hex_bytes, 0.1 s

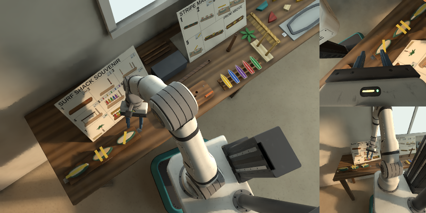R -119 1033 232, -5 84 -53, -100 -1 8, 44. Base. Camera 1184, -1 96 30, 100 1 0

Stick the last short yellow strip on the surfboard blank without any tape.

8077A17798087E780F5C4800800800
